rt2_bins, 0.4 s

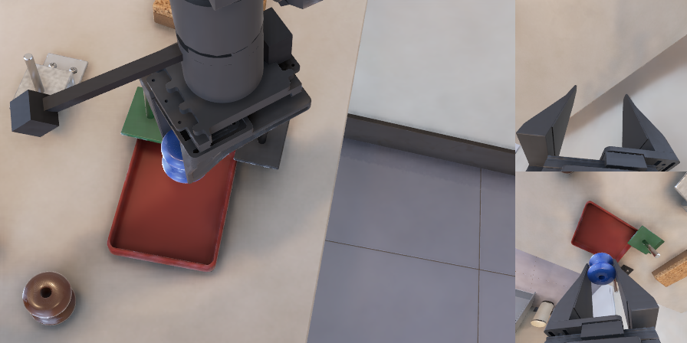R 337 -310 910, 9 -1 -100, -3 100 -1, 38. L 393 296 910, 2 2 -100, 7 100 2, 75. Camera 225 -558 1401, 29 37 -88, 87 -49 8

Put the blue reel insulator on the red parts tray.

0 111 125 86 128 129 127 159 128 128 128 128 128 128 0
